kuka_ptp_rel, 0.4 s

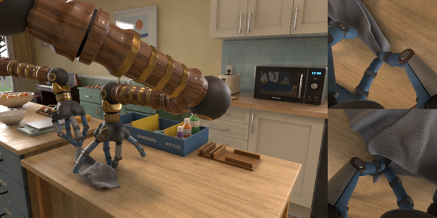R joints 31 65 -105 117 64 -88 15, 477 2 18, -5 1 -100, 27 96 0, 3, tips 0 -6 175, 138 0 162, 0 17 177, -139 0 161. L joints 72 79 -114 135 72 -65 46, 447 197 76, 0 -31 -95, -94 32 -10, 1, tips 0 5 176, 75 0 179, -1 -15 178, -139 0 161. Torso joints 413. Base. Camera -70 -678 437, 77 60 -23, 61 -79 0

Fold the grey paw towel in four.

R: PTP_REL {A1 0.09, A2 0.26, A3 0.44, A4 0.19, A5 0.42, A6 -0.31, A7 -0.11}
R: GRIP(0.4)
R: SET_middle({middle_x 0.0, middle_y -3.1, middle_z -1.3})
L: PTP_REL {A1 -0.23, A2 0.21, A3 0.32, A4 0.14, A5 -0.12, A6 -0.28, A7 0.37}
L: GRIP(0.0)
